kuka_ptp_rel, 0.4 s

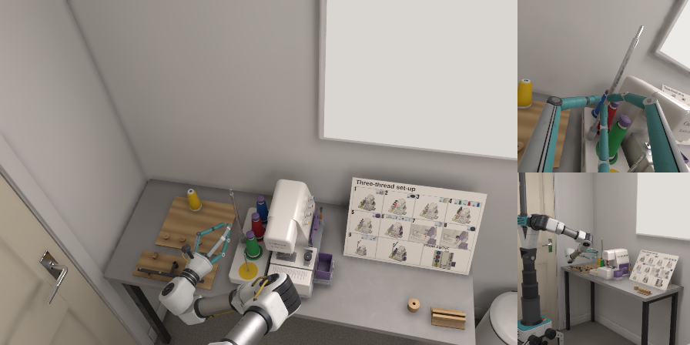R joints 68 31 -120 102 -17 -105 -136, 666 -184 960, 91 -42 -8, -42 -90 -13, 12, tips 0 -12 197, 12 7 196, -9 5 196. Torso joints 402. Base. Camera -184 -469 2281, 63 11 -77, 7 -99 -9

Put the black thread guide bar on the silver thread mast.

PTP_REL {A1 -5.76, A2 -0.01, A3 12.24, A4 7.63, A5 5.17, A6 -1.00, A7 14.54}
GRIP(29.9)
SET_index({index_x -4.9, index_y -2.6, index_z 0.2})
